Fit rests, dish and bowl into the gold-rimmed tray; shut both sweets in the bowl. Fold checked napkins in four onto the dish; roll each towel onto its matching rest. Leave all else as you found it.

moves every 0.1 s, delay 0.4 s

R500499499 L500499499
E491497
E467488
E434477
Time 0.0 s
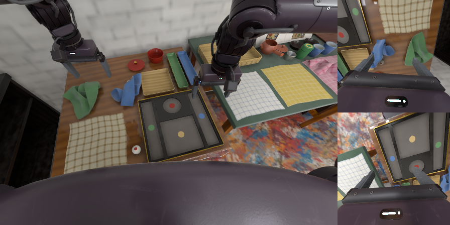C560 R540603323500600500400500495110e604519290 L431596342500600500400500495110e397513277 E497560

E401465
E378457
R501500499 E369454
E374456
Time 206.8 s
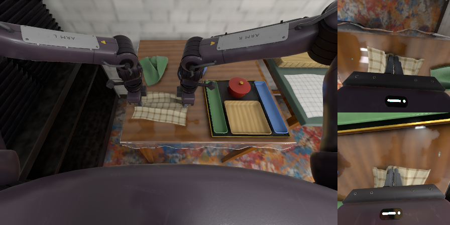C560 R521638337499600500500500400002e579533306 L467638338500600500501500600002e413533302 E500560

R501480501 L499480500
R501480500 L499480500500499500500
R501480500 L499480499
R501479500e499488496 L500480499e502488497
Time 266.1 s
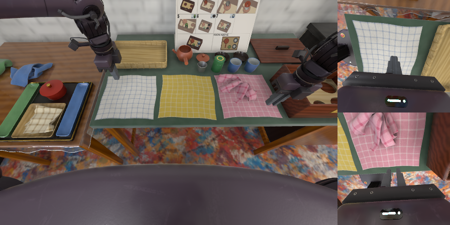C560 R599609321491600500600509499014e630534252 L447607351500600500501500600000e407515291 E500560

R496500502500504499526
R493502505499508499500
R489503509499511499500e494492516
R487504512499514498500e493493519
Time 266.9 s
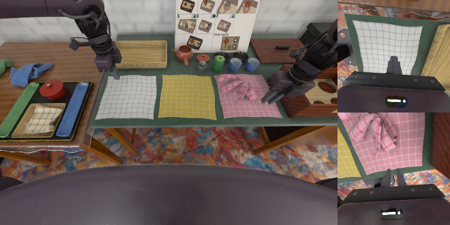C560 R596611324493600500599507486023e628532255 L447607351500600500501500600000e407515291 E500560

R487504512499515498500
R487505512500515498500
R487505512500516498500
R487504512500515498500
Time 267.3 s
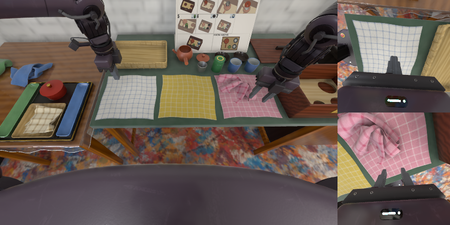C560 R590613330496600500593504463040e624528263 L447607351500600500501500600000e407515291 E500560

R489503508500511499500
R493502505501508499500
R497500502
hold
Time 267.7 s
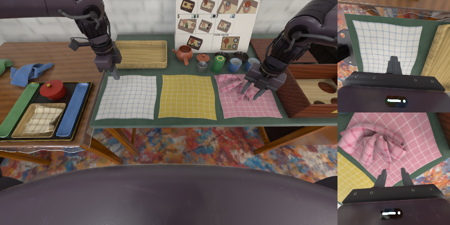C560 R585616336499600500581500442040e619526272 L447607351500600500501500600000e407515291 E500560

hold
hold
R499503500
R498507501
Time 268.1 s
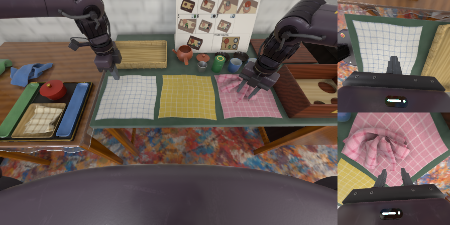C560 R582617338500600500575500434040e617526276 L447607351500600500501500600000e407515291 E500560

R497510501500501500500
R496512501
R496514502
R497513502e497510509
R498510501
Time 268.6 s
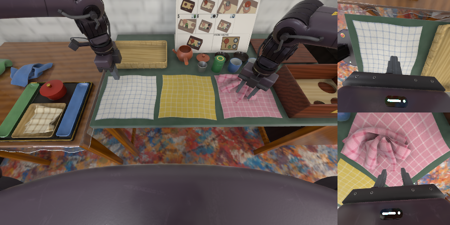C560 R582619339500600500575500434040e616527277 L447607351500600500501500600000e407515291 E500560

R498507500
R498503500
hold
hold
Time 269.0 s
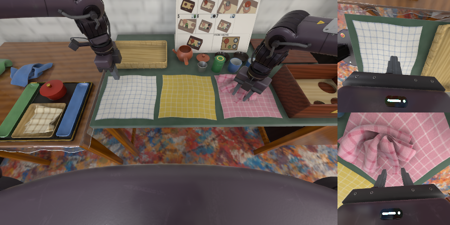C560 R580624340500600500575500434040e616529279 L447607351500600500501500600000e408515291 E500560

R500499499
R500500499
R500501499
R500501499
R500502499
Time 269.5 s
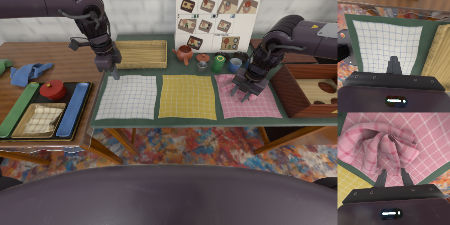C560 R580626340500600500575500434040e615530280 L447607351500600500501500600000e407515291 E500560

R500503499
R500503499
R499502499
R499502499
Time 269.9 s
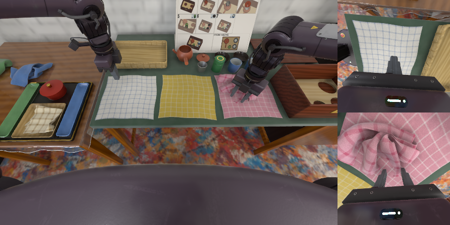C560 R580627340500600500575500434040e616530280 L447607351500600500501500600000e407515291 E500560

R500502499
hold
hold
R500502499
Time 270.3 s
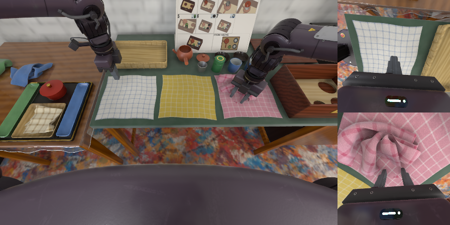C560 R580629340500600500575500434040e615531281 L447607351500600500501500600000e407515291 E500560

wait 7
R500502499500500500495
hold
hold
hold
hold
R500502498500500500495
hold
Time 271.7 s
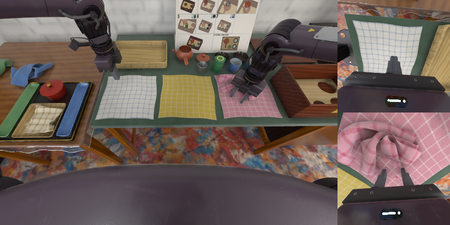C560 R580629340500600500575500434040e616531281 L447607351500600500501500600000e408515291 E500560

R500503498500500500495
hold
R500502498499500500495
hold
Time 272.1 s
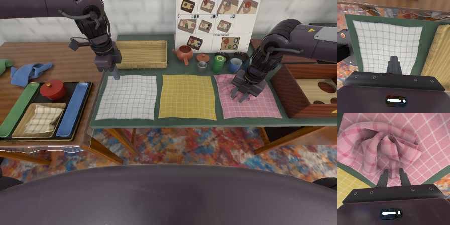C560 R580629340500600500575500434031e616531281 L447607351500600500501500600000e408515291 E500560

R500503499500500500497
hold
R500502498
hold
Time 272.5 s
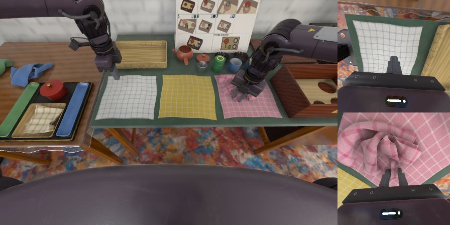C560 R580629340500600500575500434022e616531281 L447607351500600500501500600000e408515291 E500560

hold
R500503498
hold
hold
R500502498
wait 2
R500503498
